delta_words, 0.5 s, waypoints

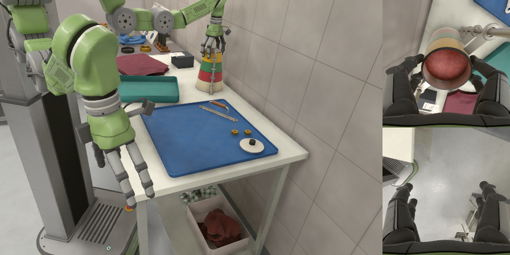R -112 373 399, 14 99 -2, 59 -10 -80, 126, tips 18 -74 147, 18 74 147, -18 74 147, -18 -74 147. L 137 415 1379, 0 100 0, -69 0 -72, 85, tips 18 51 147, 18 -50 147, -18 -49 147, -18 50 147. Base. Camera 602, 3 53 84, 100 -6 0

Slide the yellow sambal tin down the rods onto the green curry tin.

R right 0 L down 1 cw 1 open 6t500503500i500498500m500498500r500502500 B500500500
